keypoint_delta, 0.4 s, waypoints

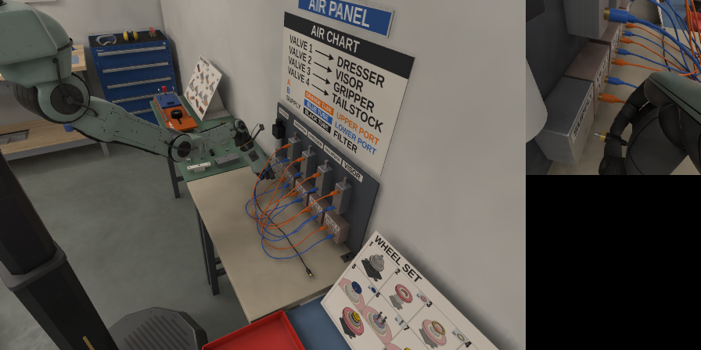R 45 850 1126, 42 88 23, 33 9 -94, 0, tips 22 42 129, 24 67 131, 8 54 76, -13 51 68. Base. Camera 889, 0 60 80, 100 -1 0

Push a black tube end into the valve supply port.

R509499504500501501500501501t501508497i501492496m500500500r500501500 B500500500
